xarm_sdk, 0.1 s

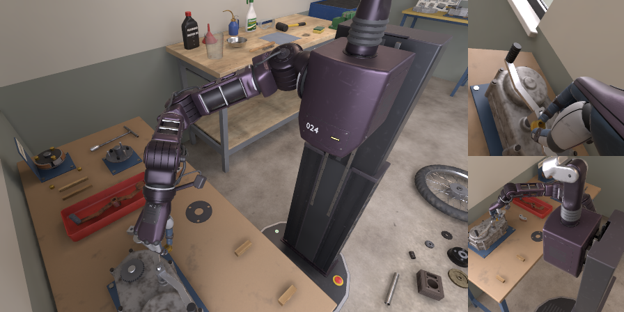R 535 -102 986, -3 5 -100, 87 48 0, 2, tips 13 28 104, 13 49 105, 5 38 53, -8 36 48, -18 35 43. Base. Camera 614 199 1490, -52 -54 -66, -72 70 -1
arm.set_servo_cartesian([535.1, -102.5, 986.2, -179.8, -3.1, 119.0])
arm.set_gripper_position(24)
arm.move_thumb(13.0, 28.3, 104.1)
arm.move_index(13.2, 48.7, 105.3)
arm.move_middle(5.5, 37.7, 53.0)
arm.move_ring(-8.3, 35.7, 47.6)
arm.move_little(-18.3, 34.9, 43.0)
base.move(0.0, 0.0, 0.0)

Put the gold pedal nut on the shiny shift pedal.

arm.set_servo_cartesian([567.5, -92.1, 980.4, -180.2, -2.9, 118.9])
arm.set_gripper_position(0)
arm.move_thumb(13.7, 40.9, 99.9)
arm.move_index(15.4, 34.9, 100.1)
arm.move_middle(5.5, 37.7, 52.8)
arm.move_ring(-8.4, 35.0, 48.0)
arm.move_little(-18.1, 34.9, 42.9)
base.move(0.0, 0.1, 0.0)
